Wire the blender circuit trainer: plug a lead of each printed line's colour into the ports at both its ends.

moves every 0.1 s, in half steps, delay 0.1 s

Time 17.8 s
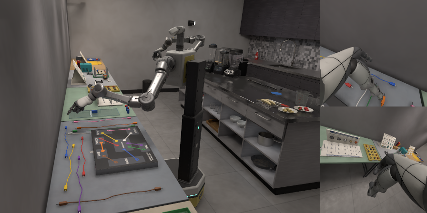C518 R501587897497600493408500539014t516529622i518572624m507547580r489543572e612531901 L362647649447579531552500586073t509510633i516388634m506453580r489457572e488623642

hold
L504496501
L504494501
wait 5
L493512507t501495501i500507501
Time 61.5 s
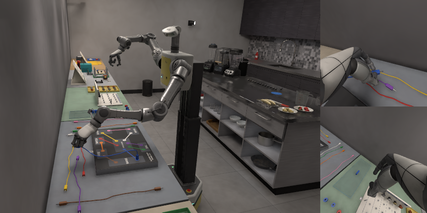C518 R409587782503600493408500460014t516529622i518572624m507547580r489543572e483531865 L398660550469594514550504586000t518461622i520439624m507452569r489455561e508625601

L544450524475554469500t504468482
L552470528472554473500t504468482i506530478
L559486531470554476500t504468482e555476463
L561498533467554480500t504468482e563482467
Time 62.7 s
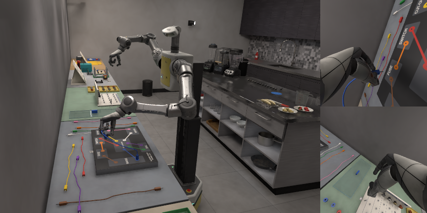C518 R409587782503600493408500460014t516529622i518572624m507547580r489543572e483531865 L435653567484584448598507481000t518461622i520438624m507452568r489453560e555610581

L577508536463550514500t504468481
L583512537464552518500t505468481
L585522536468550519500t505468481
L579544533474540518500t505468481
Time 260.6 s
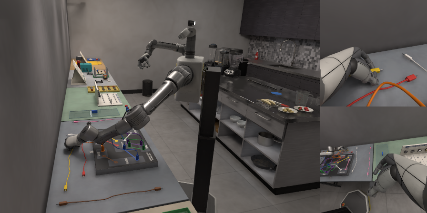C518 R475588774530573439405531491014t516529622i518572624m507547581r489544571e573550814 L374688595485579559597500525000t518459622i519436623m507453573r489456565e480613540

L515414519482514499500t503476488i505523486m500500497r500499497e466394474
L518390526466522496500t503473486i505526484m500500497r500499497
L523384529452528493500t504469483i507529480m500499497
L529390532444532494500t504467482i507530479r500499498
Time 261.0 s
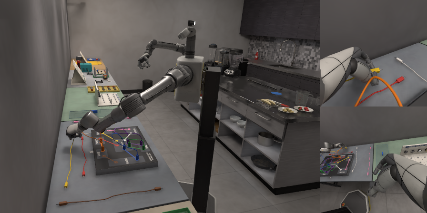C518 R476588773530573439405531491014t516529622i518572624m507547581r489544571e573549814 L377667600493590542599502511000t518460622i519436623m507453569r489455561e472586535

L532404534442534498500t504467482m500499499r500499499
L538424537439536501500t504467482
L547454545440536505500t504468481
Re496508501 L554480552439536509500t504468481e459470545
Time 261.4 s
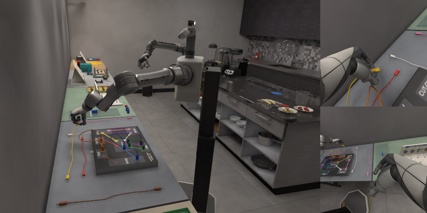C518 R475588774530573439405531491014t516529622i518572624m507547581r489543571e573549814 L384653606497600507599503489000t518459622i519436623m507452568r489454560e466568538

L557498557441534514500t504468481e457492549
L556504559442534518500t504468481e453502557
L558508559445534521500t504468481
L563510558447534523500t504468481
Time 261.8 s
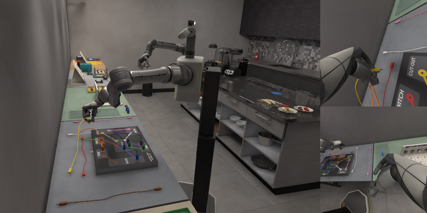C518 R475588774530573439405531491014t516529622i518572624m507547581r489544571e573549814 L395652616483593468593505463000t518459622i519436623m507452568r489454560e458565547

L568512561448534527500t504468481
L569520559452532530500t504468481e454546587
L560546551460528529500t504468481e462564589
L546566539469522525500t504468481e476580579
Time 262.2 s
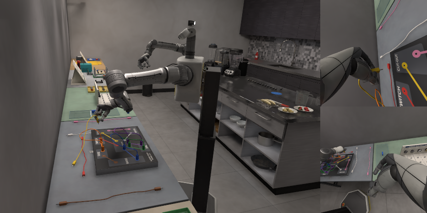C518 R476588774530573439405531491014t516529622i518572624m507547581r489544571e573549814 L407655628455570445580505440000t518459622i519436623m507452568r489454560e449572562

L529564521483512515500t504468481e488566553
L513550506t504468481e497542526
L504530499t504468481e500520510
L503518496t503473485i505527483m500499499
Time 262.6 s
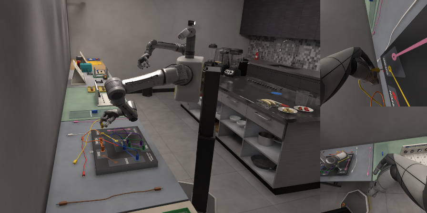C518 R475588774530573439405531491014t516529622i518572624m507547581r489544571e573549814 L411667632444559442575506434000t518459622i519436623m507452568r489454560e446585574

L502510498t502478489i504522487m500499498r499499498
Lt502483492i503517491
Lt501485493i502515492r500499499
Lt502485494m500500501r500500501
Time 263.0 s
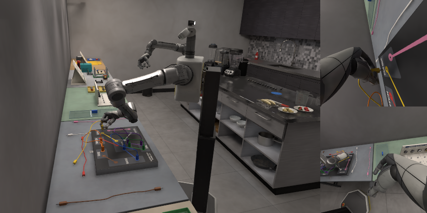C518 R476588774530573439405531491014t516529622i518572624m507547581r489543571e573549813 L411669632445560442575505434000t518459622i520436623m507451566r488453558e446587574

Lt502485494
Lt502485494
L501498494t502485493
Lt502485493
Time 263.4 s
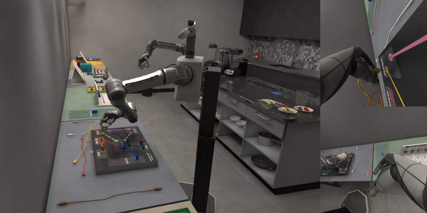C518 R475588774530573439405531491014t516529622i518572624m507547581r489544571e573549814 L411669632445560442575506434000t518459622i520436623m507451567r489453559e446587574

Lt502485493
Lt502485494
hold
L503498496
L503502496
L502508498
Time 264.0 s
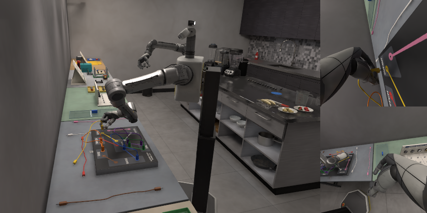C518 R475588774530573438405531491014t516529622i518572624m507547581r489544571e573549814 L411669632445560442575506434000t518459622i520436623m507451567r489453559e446587574

L502510498
L502510498
L502508498
L502508498
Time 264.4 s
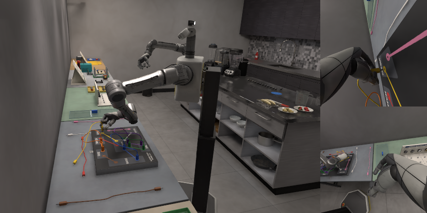C518 R475588774530573439405531491014t516529622i518572624m507547581r489544571e573549814 L412671632445560442575505434000t518459622i520436623m507451567r489453559e447589574

L503506496
L501506496
L501506496
L502506498
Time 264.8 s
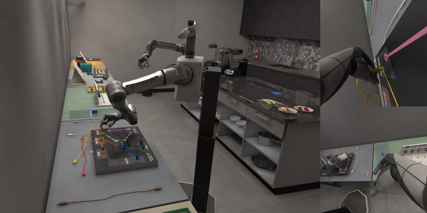C518 R476588774530573439405531491014t516529622i518572624m507547581r489544571e573549814 L411673632445560442575506434000t518459622i520436623m507451567r489453559e447589574

L502504498
Lt503483492i503517491
Lt503479490i503520489m500501501
Lt503477488i502523486
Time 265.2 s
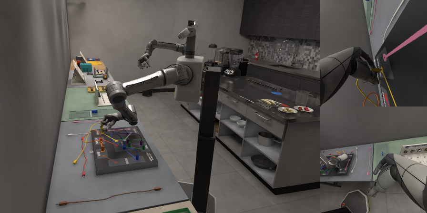C518 R476588774530573438405531491014t516529622i518572624m507547581r489544571e573549814 L411673632444560442575506434000t518459622i525436623m507451567r489453559e447590575

Lt504474486i498526483
Lt505471485i503528481
Lt505475487i504524485m500499499
L501502496t504480491i503519490m500499498r500500499
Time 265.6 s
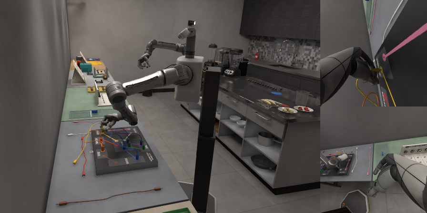C518 R476588774530573439405531491014t516529622i518572624m507547581r489544571e573549814 L412674632445560442575505434000t518460622i520436623m507452568r489453559e447590575

L499510494t503484493i502514493
L499516494t503481492i503516492m501500500r501500500
L499520492t504478490i504520489m500500501r500500501e499506506
L499520492t504475488i505523487
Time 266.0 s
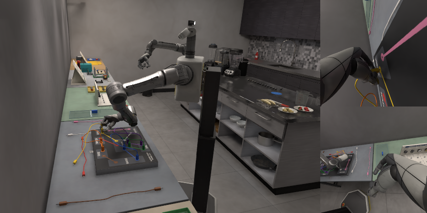C518 R476588774530573438405531491014t516529622i518572624m507547581r489544571e573549814 L411675631444560442575506434000t518460622i519436623m507451566r489453559e447591575

L500520490t505472486i506526484
Lt505469483i506529481
Lt504468482i507531479
Lt504468482
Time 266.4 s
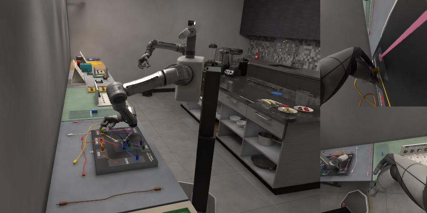C518 R476588774530573438405531491014t516529622i518572624m507547581r489543571e573549814 L411677631444560442575506434000t518459622i519436623m507451567r489453560e447592575

L500514490t504468482
Lt504468482
L501508492t504468482
L503502494t504468482
L503498496t504468482
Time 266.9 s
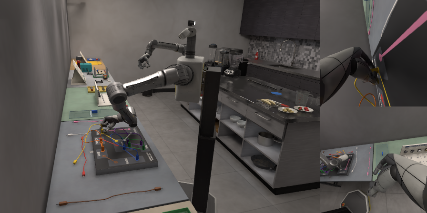C518 R476588774530573438405531491014t516529622i518572624m507547581r489544571e573549814 L411677631444560442575506434000t518459622i519436623m507451567r489453560e447592575

L503496496t504468482
Lt504468482
L503500496t504468481
L503502496t504468481i507531478
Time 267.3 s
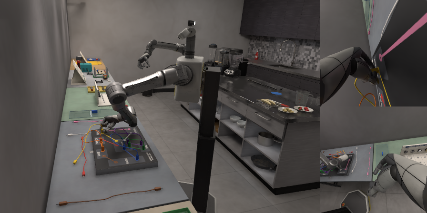C518 R475588774530573438405531491014t516529622i518572624m507547581r489544571e573549814 L411677631445560442575506434000t518459622i519436623m507451567r489453560e447592575

Lt504468481
Lt504468481
Lt504468481
L500498498t504468481
Lt504468481
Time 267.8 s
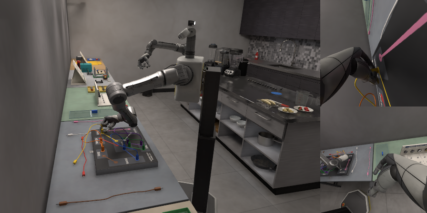C518 R476588774530573438405531491014t516529622i518572624m507547581r489543571e573549814 L411677631445560442575506434000t518459622i519436623m507451567r489453560e447592575

Lt504468481
Lt504468481
Lt504468481
R499500494t500497500i500503500 L503500496t502483492i503517491
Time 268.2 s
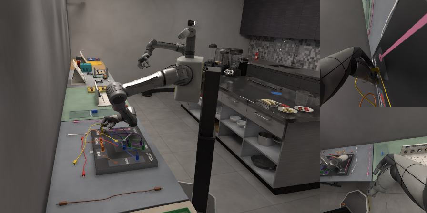C518 R475588774530573438405531491014t516529622i518572624m507547581r489544571e573549814 L411676632445560442575505434000t518459622i519436623m507451567r489453560e447592575

R490504488500502502500 L503502496t500500499i500501500
R477508480500504502500 L501504496t500501500i500499500
R465512471501506504500
R450518462501508504500 Lt500501500i500499500
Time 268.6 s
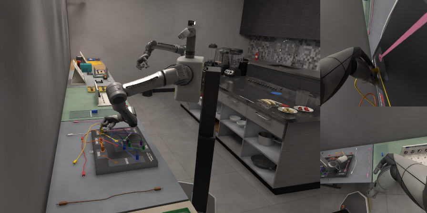C518 R472589771528573438405530493018t516527622i518575624m507547581r489544571e571553815 L411677631445560442575506434002t518461622i518434624m507451567r489453560e447592575

R439522454501512506500
R434524451501512506500 L509492504t499505500i500496500m500500501
R432526449501514506500 L521474516t498510500i499491500m500501505r500502505
R432526449501514508500 L531448530t499509500i499491499m500502508r501503507
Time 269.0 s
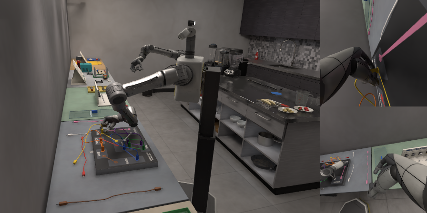C518 R458594762521574437404527500018t516526622i518575624m507547581r489544571e559565816 L412676632445560442575505434006t517463622i518432624m507451568r489453560e447592576

R432528449501514508500 L538420537i499496500m500502508r500501507e486470520
R430528449503516509500 L535394533503498496500i500501500m500501508r500501506e484444511
R430528449503516509500 L523376520508498489500r500501505e490422488
R430526447502516511500 L507366497516496479500i500502500e504394442
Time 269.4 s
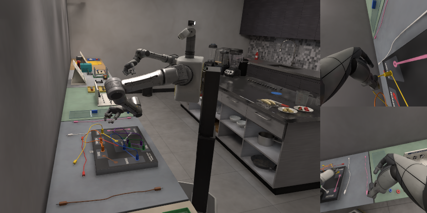C518 R442601752511576436403522510018t516526622i518575624m507547581r489544571e545575815 L419658640446562443575505434015t516471622i517426623m507453578r489455568e445586578

R430526447502516511500 L494364468524496466500
R430526447503516509500 L482374442532494457500m500500501
R430528447503518509500 L474386420537492452500e593372358
R430528449503518509500 L471400413539490452500e603388378
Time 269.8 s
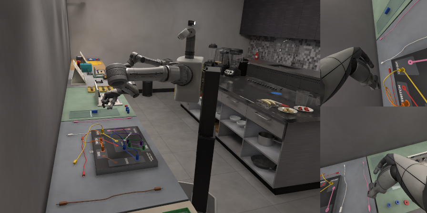C518 R424607740498577436404516522018t516526622i518575624m507547581r489544571e527588808 L417630630471586458578496438014t516471622i518427623m507453580r489456571e456555551

R430528451503516509500 L473406422539488454500e601408402
R429530453503516507500 L477414437536488460500e583432436
R429532453503516507500 L479422447533488463500e564448459
R427530452504516509500 L481426450531488465500
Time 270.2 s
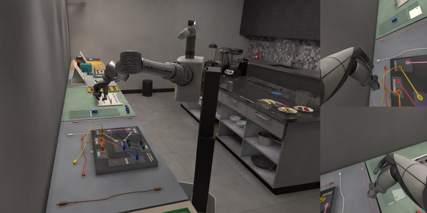C518 R411612731489578438406512531018t516526622i518575624m507547581r489544571e516595801 L414614618498598478580489441014t516471622i518427623m507453580r489456571e472542537

R429530453504516509500 L483428450530488467500
R431530453503516507500 L483428446530486467500
R429530453503516507500 L484422442533484465500
R429530453505516507500 L509424439535484462500
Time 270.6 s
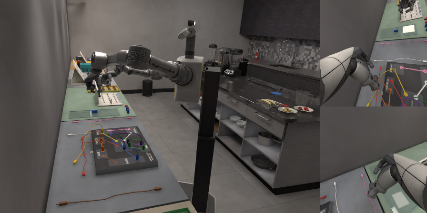C518 R395619720479578441409506541018t516526622i518575624m507547581r489544571e503603789 L410599608523597502582482445014t516471622i518427623m507453580r489456571e482535532

R431530455505514507500 L549438434538482458500
R440526459503512505500 L585462436536482460500
R450522464503512505500 L607486448533482465500
R460516474503510505500 L604502464525486472500
